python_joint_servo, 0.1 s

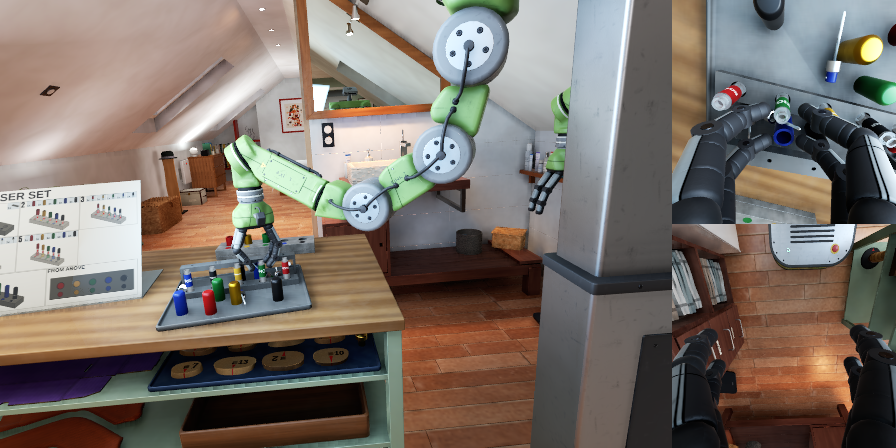R joints -9 -57 95 79 108 162 26, 356 -155 128, 0 0 -100, 0 100 0, 126, tips 18 -74 147, 18 74 147, -18 74 147, -18 -74 147. L joints 66 14 30 72 68 -157 -66, 274 632 63, 0 0 -100, -37 93 0, 26, tips 18 21 146, 18 -21 146, -18 -21 147, -18 21 146. Torso joints 726. Base. Camera -585 448 369, 97 -1 -25, -3 -100 -7
right.servo_j([-0.149, -0.994, 1.659, 1.385, 1.883, 2.822, 0.461])
right.gripper.move(0.126)
right.move_thumb(0.018, -0.074, 0.147)
right.move_index(0.018, 0.074, 0.147)
right.move_middle(-0.018, 0.074, 0.147)
right.move_ring(-0.018, -0.074, 0.147)
left.servo_j([1.150, 0.248, 0.523, 1.256, 1.182, -2.742, -1.154])
left.gripper.move(0.026)
left.move_thumb(0.018, 0.021, 0.146)
left.move_index(0.018, -0.021, 0.146)
left.move_middle(-0.018, -0.021, 0.147)
left.move_ring(-0.018, 0.021, 0.146)
torso.move(0.726)
base.move(0.000, 0.000, 0.000)

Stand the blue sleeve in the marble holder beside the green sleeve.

left.servo_j([1.150, 0.241, 0.516, 1.251, 1.129, -2.682, -1.208])
left.move_index(0.018, -0.021, 0.147)
left.move_ring(-0.018, 0.021, 0.147)
